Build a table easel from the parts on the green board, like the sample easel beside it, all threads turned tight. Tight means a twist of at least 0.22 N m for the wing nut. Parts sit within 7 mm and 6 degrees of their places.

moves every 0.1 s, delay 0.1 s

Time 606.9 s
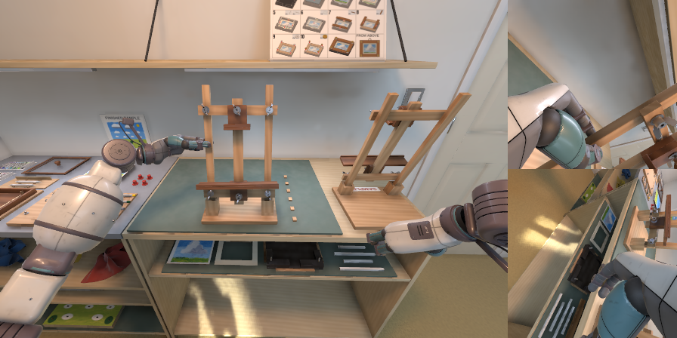C530 R601608338543578545410530533078t521509653i534607655m509607654e663492236 L466567406600500499499474404002t522457653i524425655m509446592e389615281 E500530

Lt502478492m500500496
Lt502477492i504523492m500500496
Li504522492m500500496
Lm500500496
hold
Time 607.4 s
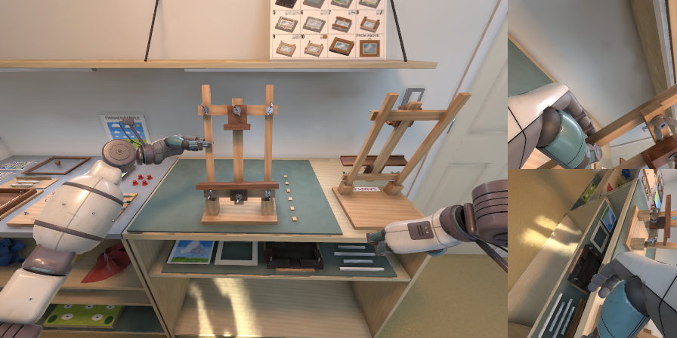C530 R601608337543579545410530533078t521509653i534607655m509607654e663492235 L466567406600500499499474404000t522456653i525426655m509446586e389615281 E500530

Lt502478492i503523491m500500496
Rt506503501i500504499m500501501
Rt536522500i501519497m500514502 Lm500500496
Rt563552485i502548484m500537499
Rt563579462i503558472m498563485 Lm500499498
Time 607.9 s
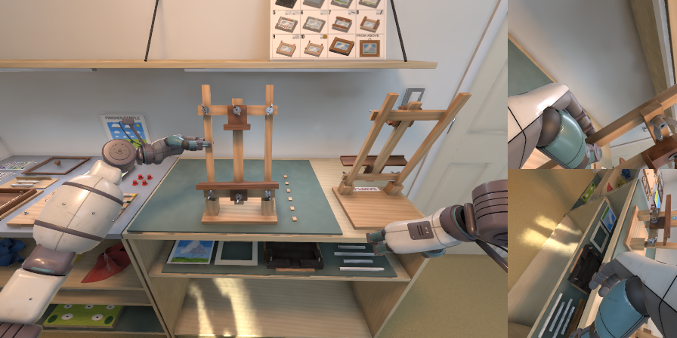C530 R601608338543578545410530533078t543519655i535619653m509615656e663492235 L466567406600500499499474404000t522456653i524426655m509446580e389615281 E500530

Rt528590445i502546470m497564473
Rt492573450i501523481m497544473
Rt479542471i500510490
Rt487513492i499499501m500504496
Rt495493508i492473523m499473519
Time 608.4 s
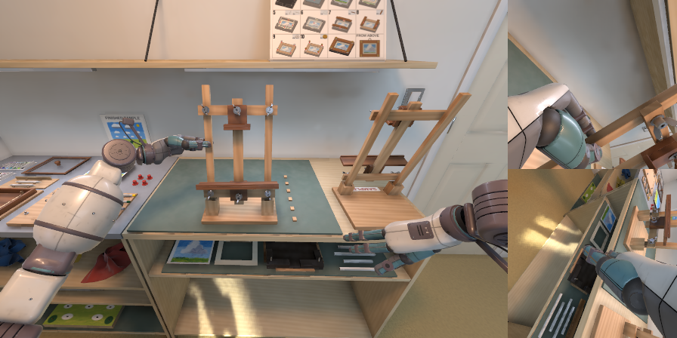C530 R601608337543579545410530533037t580625592i537676621m506688628e663492235 L466567406600500499499474404000t522456653i524426655m509445579e389615281 E500530

Rt492474516i487432537m499414525
Rt478458515i491400528m501377486
Rt463447503i496414510m503399450
Rt464454495i500452498m502451446
Rt475473493i501484497m501489473
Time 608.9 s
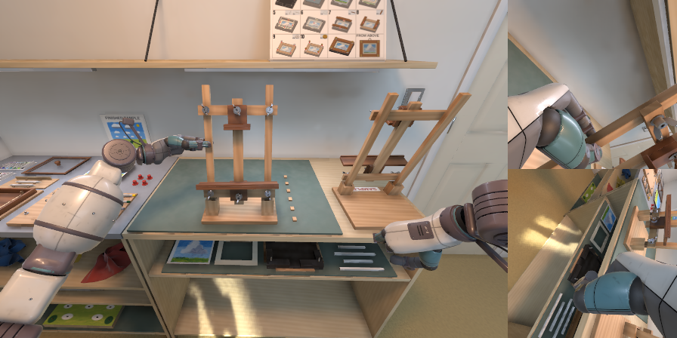C530 R601608337543578545410530533000t544570607i525568656m508556605e663492235 L466567406600500499499474404000t522456653i524426655m509445579e389615281 E500530

Rt488488495i500496499m501497491
Rt494496494i500498499m501500494
R498499500502500501500i500498499
R494498501506499503500t498498497i501495498m500501497
R492497502511499505500
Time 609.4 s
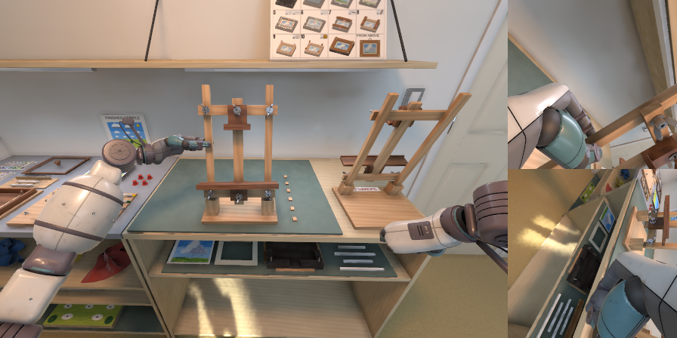C530 R600607338542578547410528533000t531556600i525565655m509554593e664494235 L466567406600500499499474404000t522456653i524426655m509445579e389615281 E500530

R494498505515499506500i501495499
R496498507517499507500i501496499e525571465
R496499508516499508500e517558470
R495499509516499508500i499500500e510544477
R492499509516498508500i499501500e505535485
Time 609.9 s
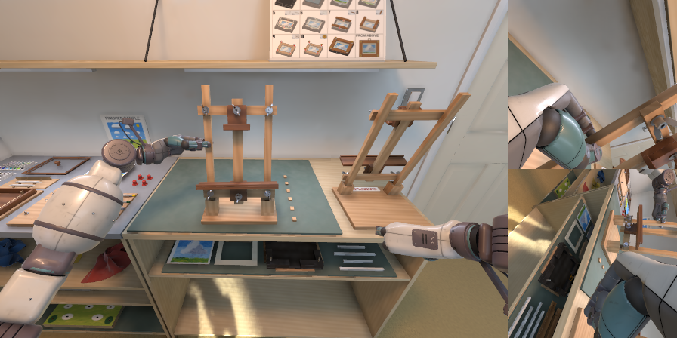C530 R597606342532568567407507537000t530555600i527558653m509555593e675523220 L465567406600500499499474404000t522456653i524426655m509445579e388615281 E500530

R489499509515498509500i500501501e505530488
R486498508514498509500
R484497507513498509500i500499500
R480496507513498509500i499500500
R477495508513497509500
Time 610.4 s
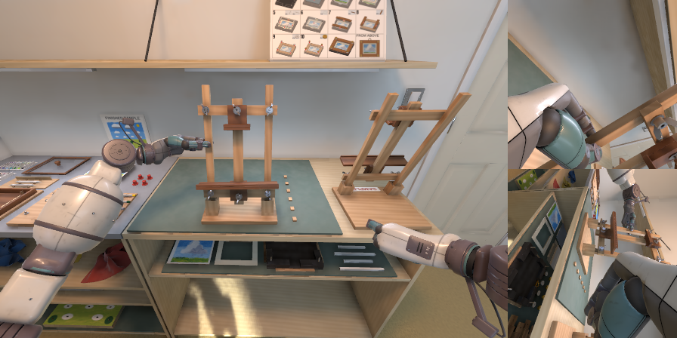C530 R590604346519553583407483532000t530555600i526559654m509555593e677539215 L466567406600500499499474404000t522456653i524426655m509445579e389615281 E500530

R473495508513497510500
R468493509513497512500
R462492509514496513500
R458492510513496514500
R455492510512496514500
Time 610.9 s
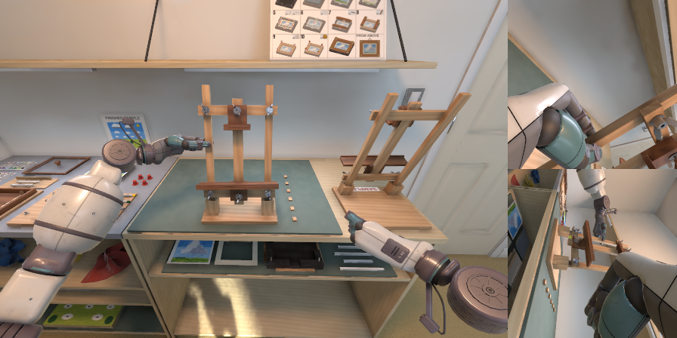C530 R573601351505535593411458521000t530554600i526560654m509555593e676558220 L466567406600500499499474404000t522456653i524426655m509445579e389615281 E500530

R452492511511495515500
R450493511511495515500e471576520
R449495511509496514500e465573522
R447496511507496513500e460570523
R447498511506495512500e456565523
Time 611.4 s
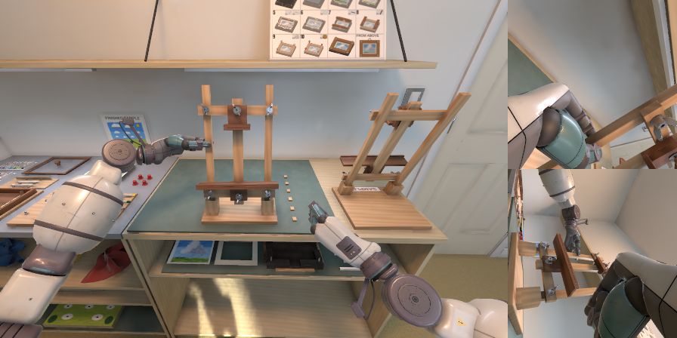C530 R546597357491518598425434505000t530554600i526560654m509555593e664596231 L466567406600500499499474404000t522456653i524426655m509445579e389615281 E500530

R448500511505495512500e453559522
R448502512504496511500e450552522
R448504513503497510500e448546523
R448506514502497510500e449540523
R451506516502496510500e451532524
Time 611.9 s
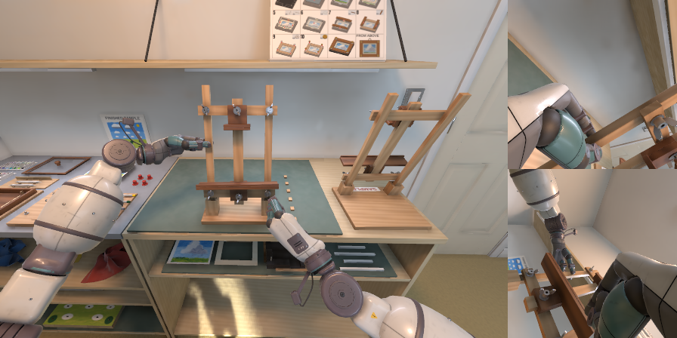C530 R515598365481507598442419495000t530554600i526560654m509555593e632630246 L466567406600500499499474404000t522456653i524426655m509445579e389615281 E500530

R457506519501496509500e457522525
R466506520500497508500e466513524
R478504518500498506500
R489502513500499504500
R497500507
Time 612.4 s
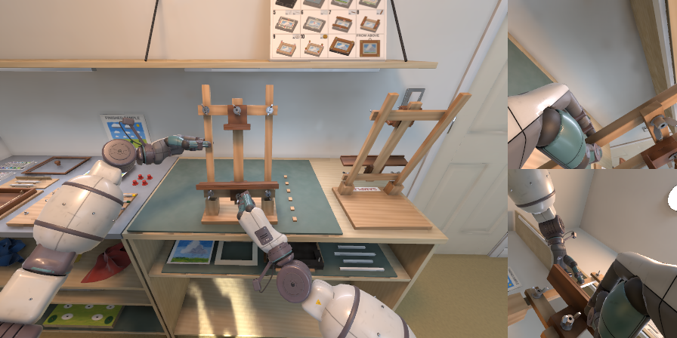C530 R499601374477503597453412492000t530554600i526560654m509555593e617637255 L466567406600500499499474404000t522456653i524426655m509445579e389615281 E500530

R499500502500499500500
R500500500
hold
R501502500
R502507500
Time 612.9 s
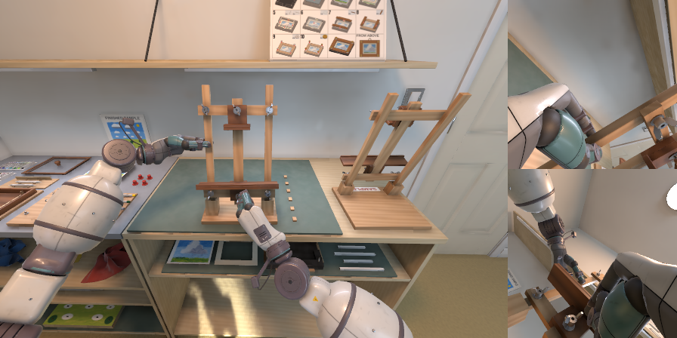C530 R498601375476503597453412491000t530554600i526560654m509555593e616636257 L466567406600500499499474404000t522456653i524426655m509445579e389615281 E500530

R502512500
R502514500
R502513503
R501509510
R500505513
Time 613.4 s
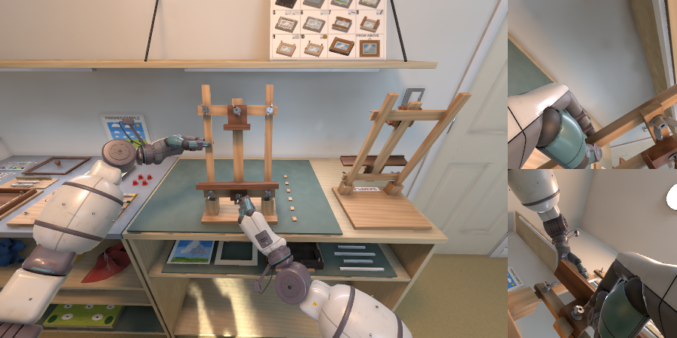C530 R499607376476503597453412491000t530554600i526560654m509555593e618636257 L466567406600500499499474404000t522456653i524426655m509445579e389615281 E500530

R500502508
hold
R500500500
R500500500
R498502500
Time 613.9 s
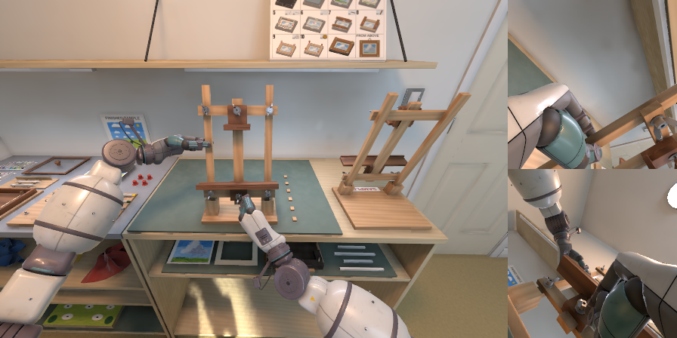C530 R499608379476503597453412491000t530554600i526560654m509555593e617635259 L466567406600500499499474404000t522456653i524426655m509445579e389615281 E500530

R494505498
R490508497
R487506498
R486502500
R485498501
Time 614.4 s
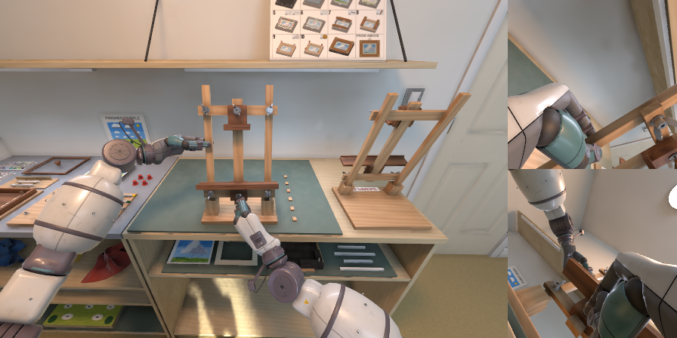C530 R495610378476503597453412491000t530554600i526559653m509555593e614637260 L466567406600500499499474404000t522456653i524426655m509445579e389615281 E500530

R486494502i500501500
R489489503
R494487504
R499485504i500503501
R503485504i499503501
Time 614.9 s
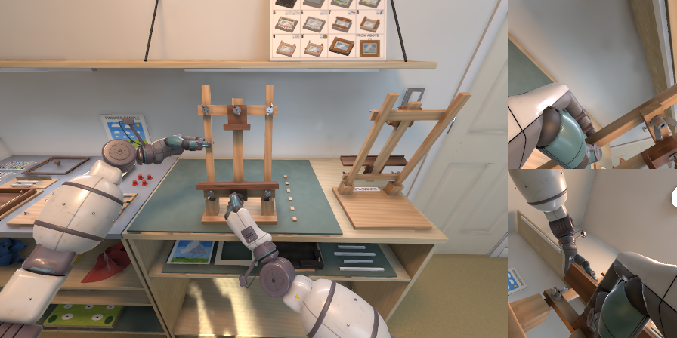C530 R490606380476503597453412491000t530553600i526558653m509555593e608639262 L466567406600500499499474404000t522456653i524426655m509445579e389615281 E500530

R507487503 Lt503478492m500499499
R511490503
R514494502
R515498500
R515504499
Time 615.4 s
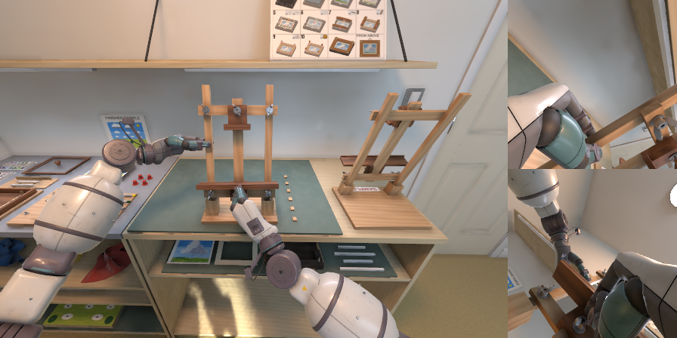C530 R494601381476503597453412491000t530554600i525561654m509555593e611637262 L466567406600500499499474404001t522456653i524426655m509444578e389615281 E500530

R513508498
R510511497i500498499
R506514496i500497499
R501515496i501496499
R497514497
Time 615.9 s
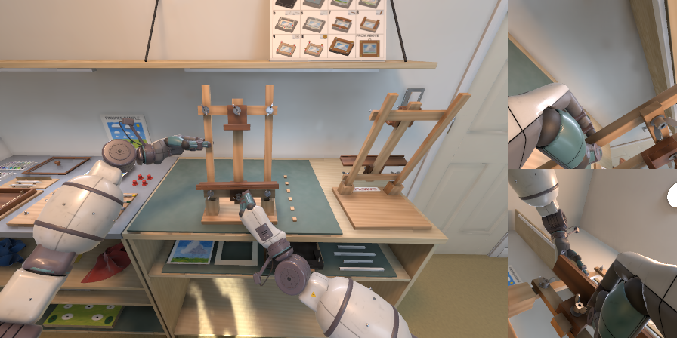C530 R500606380476503597453412491000t530554600i526561654m509555593e616635260 L466567406600500499499474404001t522456653i524426655m509444578e389615281 E500530

R492513497i500497499
R488510497i500497499
R485506498i500497499
R485501500
R485496502
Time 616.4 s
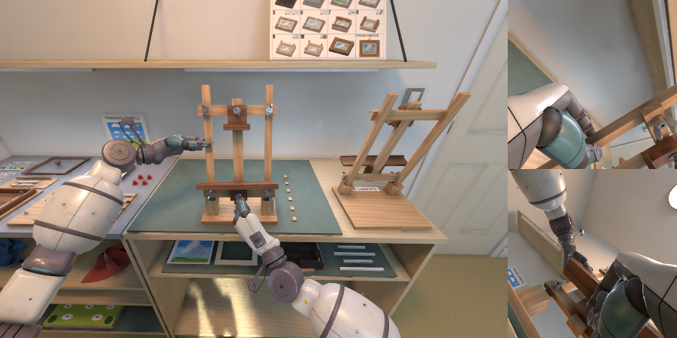C530 R495611378476503597453412491000t530554600i526559653m509555593e613637259 L466567406600500499499474404001t522456653i524426655m509444578e389615281 E500530

R487492503
R491488503
R495486504
R499484504i500501500
R503486504i500502501
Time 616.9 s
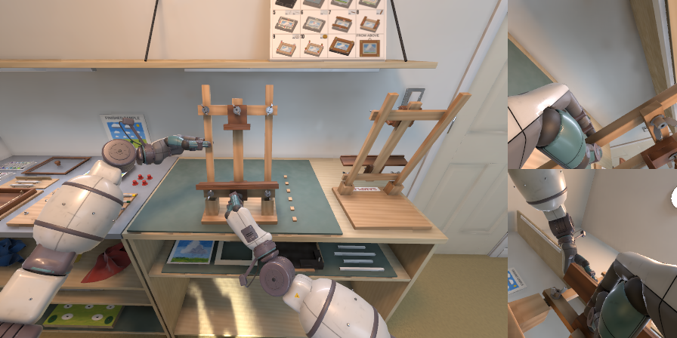C530 R490605380476503597453412491000t530554600i526558653m509555593e608639262 L466567406600500499499474404001t522456653i524426655m509444578e389615281 E500530

R509488503
R513490502
R515495501i499502500
R513499501
hold
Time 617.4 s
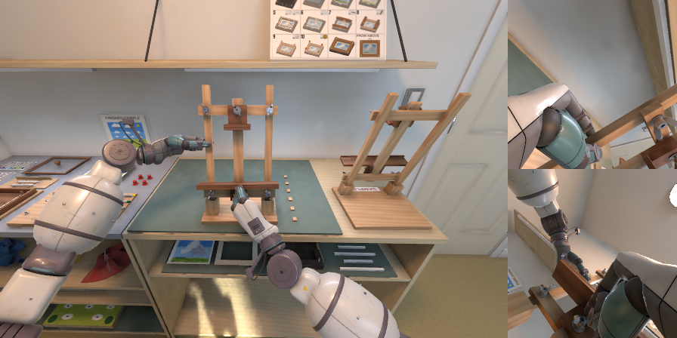C530 R495601381476503597453412491000t530554600i526560654m509555593e611637262 L466567406600500499499474404001t522456653i524426655m509444578e389615281 E500530

R502500500i499501500
hold
hold
R506504499i499502500
R511507498
R511511496
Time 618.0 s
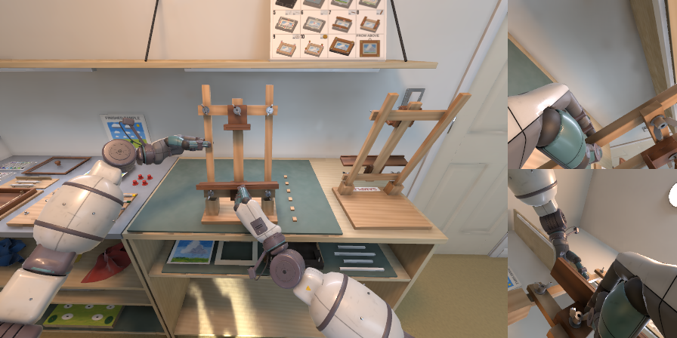C530 R497601381476503597453412491000t530554600i526560654m509555593e613636261 L466567406600500499499474404001t522456653i524426655m509444578e389615281 E500530

R507513496
R501515496
R496515497
R492513497
R489510497
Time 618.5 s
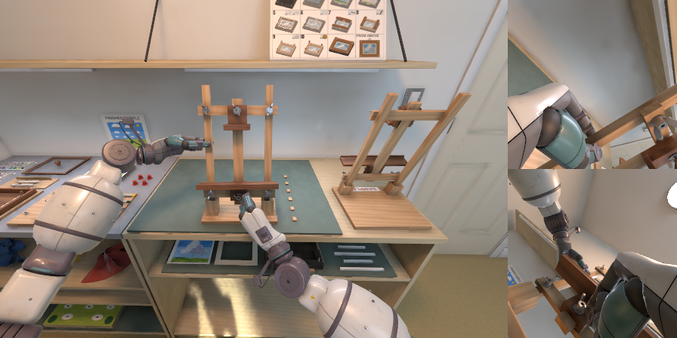C530 R499608379476503597453412491000t530554600i526561654m509555593e616635259 L466567406600500499499474404001t522456653i524426655m509444578e389615281 E500530

R486505498
R484501500
R485497502
R487492503
R491488503i499503501
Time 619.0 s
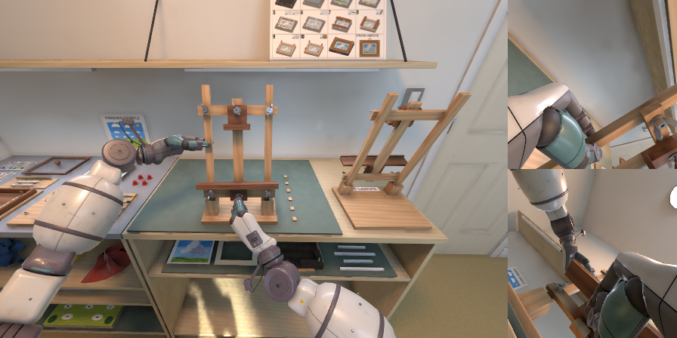C530 R492610379476503597453412491000t530554600i526559653m509555593e611638260 L466567406600500499499474404001t522456653i524426655m509444578e389615281 E500530

R494486503i499504501
R499485504i499504501
R504485504
R509487504 Lt504479493i504524491
R512490503
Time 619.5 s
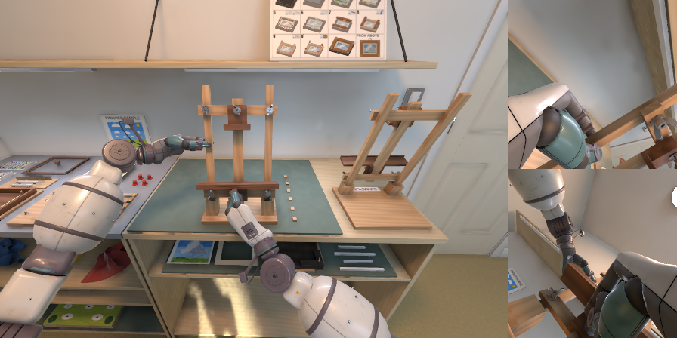C530 R490603381476504597453412491000t530554600i526559653m509555593e608639262 L466567406600500499499474404001t522456653i524426655m509444578e389615281 E500530

R514495501
R515500500
R515505499
R513508498
R509512496
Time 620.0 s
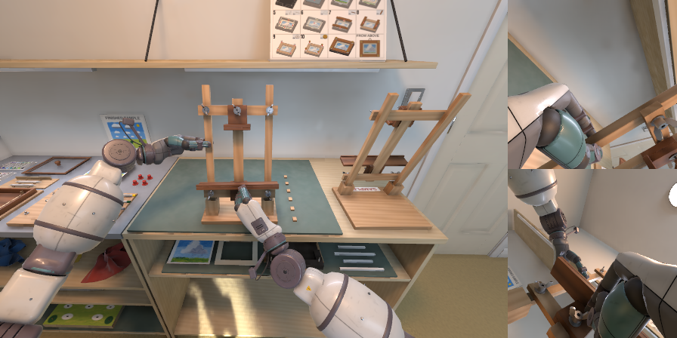C530 R497601381476503597453412491000t530554600i526561654m509555593e613636261 L466567406600500499499474404001t522457653i524427655m509444578e389615281 E500530

R505514496
R500515496i500502500
R495515496
R491513497
R487509498i499502500
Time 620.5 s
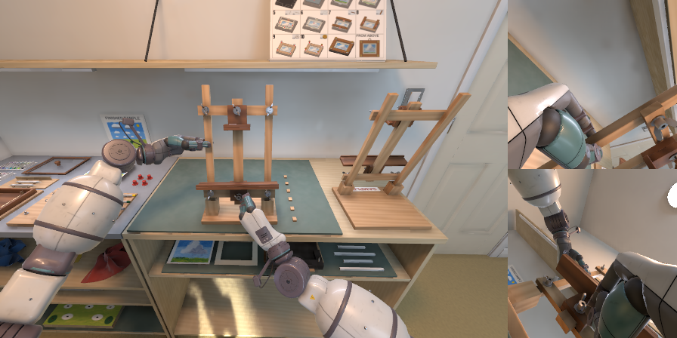C530 R499608379476503597453412491000t530554600i526561654m509555593e616636259 L466567406600500499499474404001t522457653i524427655m509444578e389615281 E500530

R485504499i499503500
R485500500
R485495501i499504501
R487491503i499505501
R492488504
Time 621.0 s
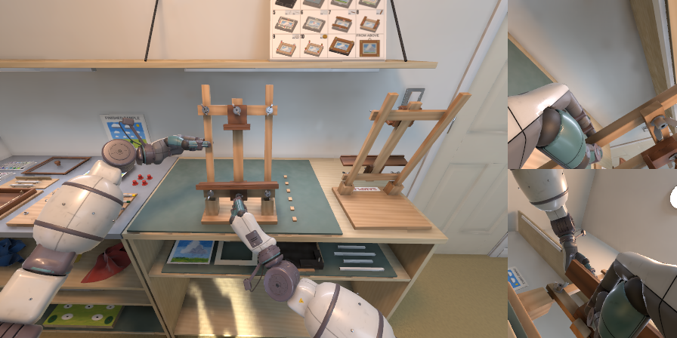C530 R492610379476503597453412491000t530554600i526560654m509555593e610638260 L466567406600500499499474404001t522457653i524427655m509444578e389615281 E500530

R495486504
R498490502i499506501
Ri499505501
hold
hold
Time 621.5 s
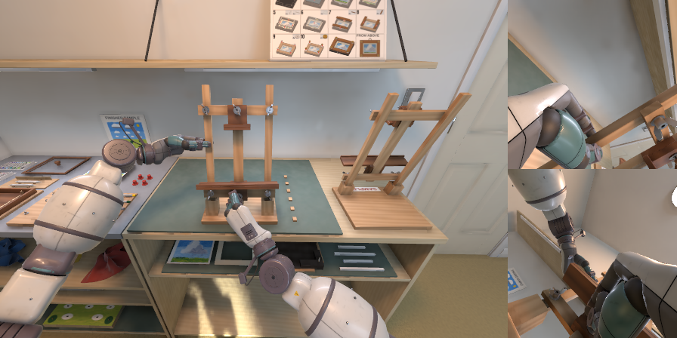C530 R489605380476504597453412491000t530554600i526560654m509555593e607639262 L466567406600500499499474404001t522457653i524427655m509444578e389615281 E500530

R503494502
R505489503
R509488503
R512492502
R515496501
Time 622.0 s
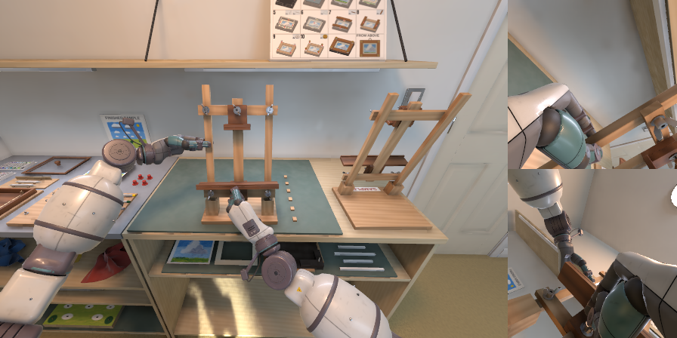C530 R491602381476503597453412491000t530554600i526561654m509555593e608639262 L466567406600500499499474404001t522457653i524427655m509444578e389615281 E500530

R515500500
R514505499
R512510497i499504501
R508513496
R504515496
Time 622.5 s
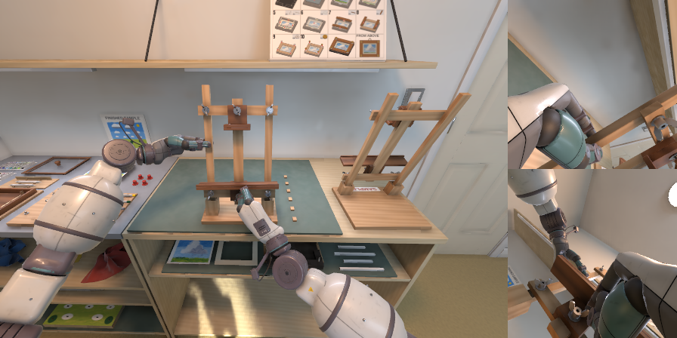C530 R499603381476503597453412491000t530554600i525563655m509555593e615636260 L466567406600500499499474404001t522457653i524427655m509444578e389615281 E500530

R499515496i500501500
R494514497i500500499
R489511497
R486508498i500501500
R485504499
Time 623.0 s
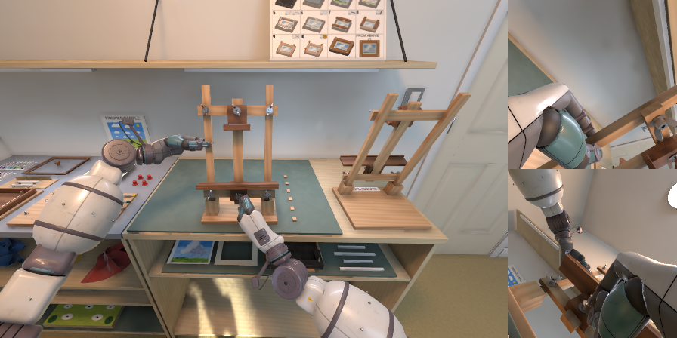C530 R498609379476503597453412491000t530554600i525562654m509555593e615636259 L465567406600500499499474404001t522457653i524427655m509444578e389615281 E500530

R484499500
R485494501
R488490503i499505501
R493487504
R496484504i499506501
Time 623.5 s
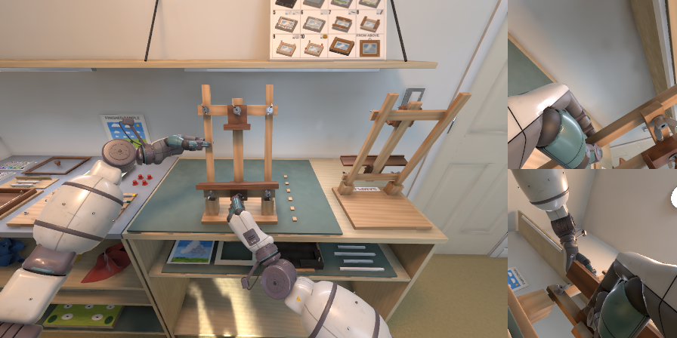C530 R491609380476503597453412491000t530554600i526560654m509555593e608639261 L466567406600500499499474404001t522457653i524427655m509444578e389615281 E500530

R501485504i499506501
R506486504
R511489503
R514493501
R515497500
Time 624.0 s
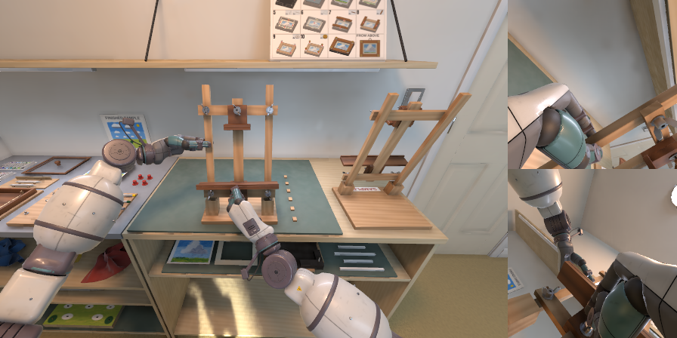C530 R492602382476503597453412491000t530554600i526561654m509555593e608638262 L466567406600500499499474404001t522457653i524427655m509444578e389615281 E500530

R515501500
R514506499
R511511497
R507514496
R503515496
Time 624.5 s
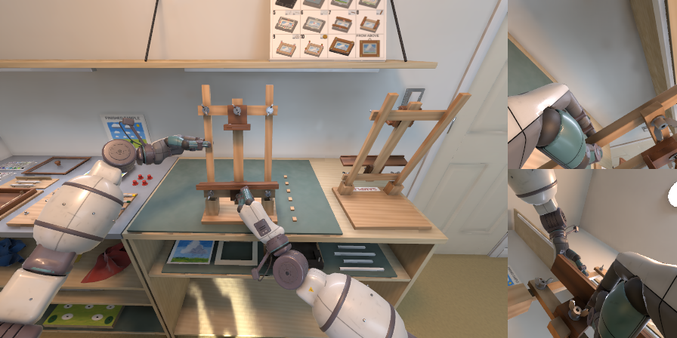C530 R499603381476503597453412491000t530554600i525563655m509555593e615636260 L466567406600500499499474404001t522457653i524427655m509444578e389615281 E500530

R498515496
R493513496
R488510497i500502500
R486507498
R490504494
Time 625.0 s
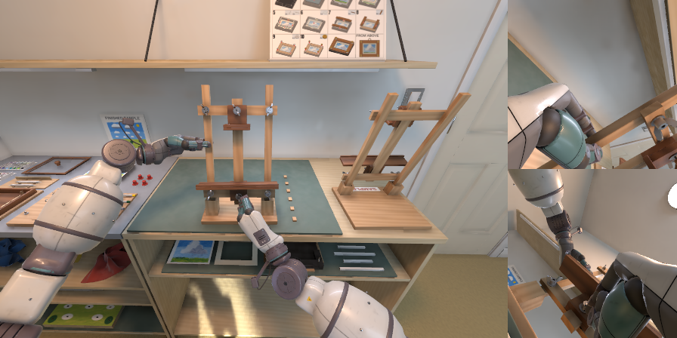C530 R497610380476503597453412491000t530554600i525562654m509555593e614637259 L465567406600500499499474404001t522457653i524427655m509444578e389615281 E500530

R495500490
R498494489
R500489491i499505501
R506479496
R512473502i500501500
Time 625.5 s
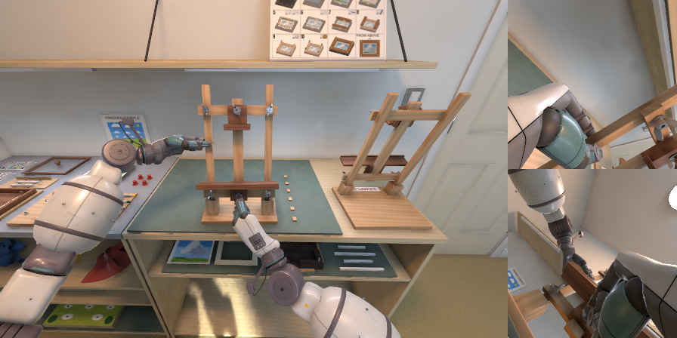C530 R495608375476503597453412491000t530554600i526561654m509555593e613639257 L466567406600500499499474404001t522457653i524427655m509444578e389615281 E500530

R510480503i500499500
R504493501
hold
Ri500499500
R500498499
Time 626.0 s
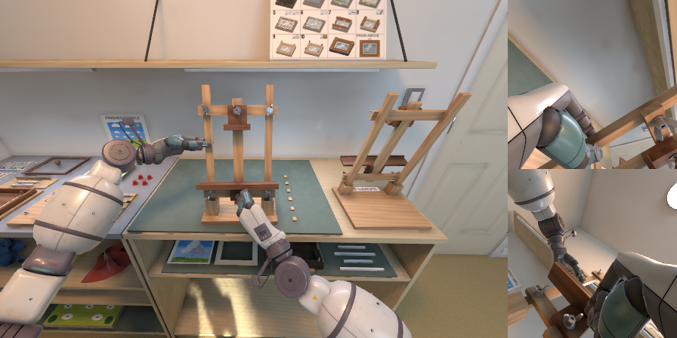C530 R498601376476503597453412491000t530554600i526560654m509555593e615637257 L466567406600500499499474404001t522457653i524427655m509444578e389615281 E500530

R503489492499501501500
R505478485
R505465482499501502500
R505454484498502503500e496503499
R502449492498502504500e499493515
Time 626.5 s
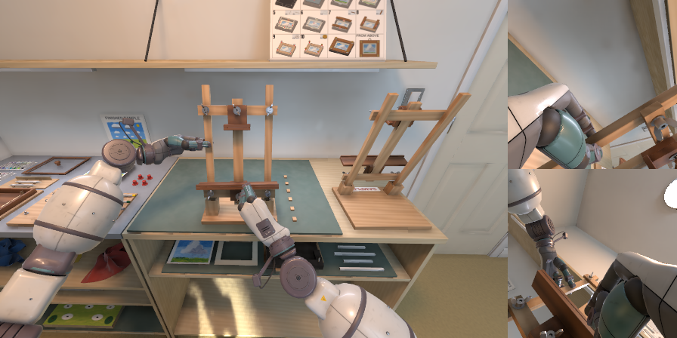C530 R500590370477504597455411493000t530554600i526560654m509555593e614640253 L466567406600500499499474404001t522457653i524427655m509444578e389615281 E500530

R499448501499502505500e500484530
R497449509500502505500e496482536
R496449513501502506500e492483537
R497449515501501507500e488483537
R497450517501501507500e485484535
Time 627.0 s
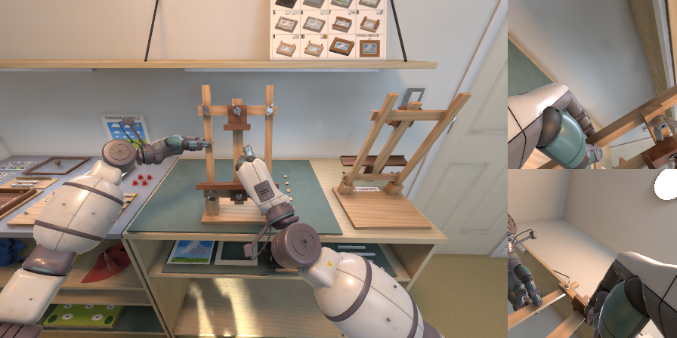C530 R499559374480503598465406495000t530554600i526560654m509555593e611631271 L466567406600500499499474404001t522457653i524427655m509444578e389615281 E500530

R499452521502502507500e481485533
R500454524502502507500
R501461528502502506500
R500469528502501505500
R499481525e486492517
